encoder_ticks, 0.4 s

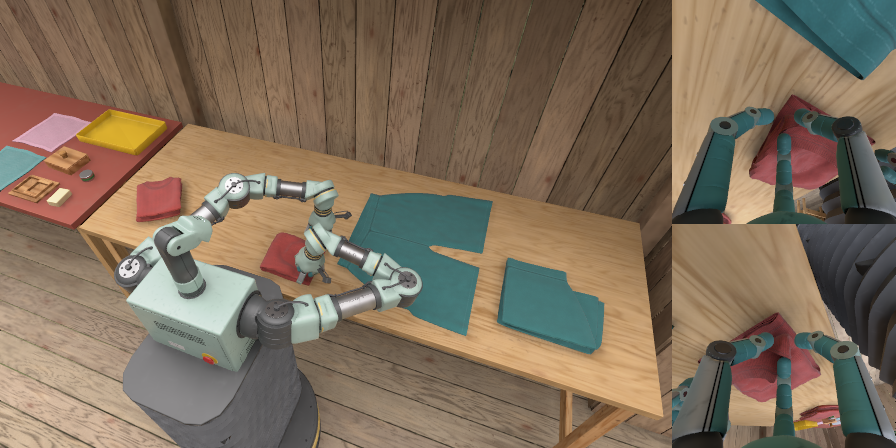R joints 77 51 -70 140 -121 102 117, 343 -142 55, 4 31 -95, -49 84 25, 29, tips 0 -22 147, 19 11 147, -20 12 147. L joints 103 -16 -109 57 -100 101 -82, 508 -135 56, 0 10 -99, -48 -87 -9, 29, tips 0 22 147, 19 -11 147, -20 -11 147. Torso joints 243. Base. Camera -394 -577 1226, 62 26 -74, 36 -93 -3
2925,2628,1248,3640,668,3203,3383,29,0,-22,147,19,11,147,-20,12,147,3223,1864,803,2692,914,3198,1120,29,0,22,147,19,-11,147,-20,-11,147,243,0,0,2048

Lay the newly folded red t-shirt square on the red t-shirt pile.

3004,2568,1227,3617,676,3303,3416,34,0,-25,147,22,12,147,-22,13,147,3242,1916,835,2739,924,3181,1155,32,0,23,147,20,-11,147,-20,-12,147,243,0,0,2048
